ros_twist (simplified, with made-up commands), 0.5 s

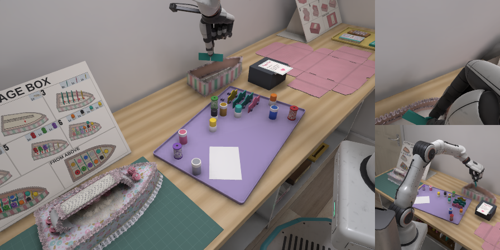R 670 -368 155, 3 -10 -99, 12 -99 10, 0, tips 21 56 176, 23 74 178, 9 64 89, -15 60 80, -31 60 73. Base. Camera 326 534 570, 36 -68 -64, -90 -42 -5

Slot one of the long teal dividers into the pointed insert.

twist: {linear: {x: 0.018, y: 0.026, z: -0.040}, angular: {x: 0.00, y: 0.00, z: -0.71}}
gripper: {position: 0.000}
thumb: {thumb_x: 0.002, thumb_y: 0.001, thumb_z: -0.001}
index: {index_x: 0.000, index_y: 0.000, index_z: 0.000}
middle: {middle_x: 0.000, middle_y: 0.000, middle_z: 0.000}
ring: {ring_x: 0.000, ring_y: 0.000, ring_z: 0.000}
little: {little_x: 0.000, little_y: 0.000, little_z: 0.000}
cmd_vel: {linear: {x: 0.000, y: 0.000}, angular: {z: 0.000}}
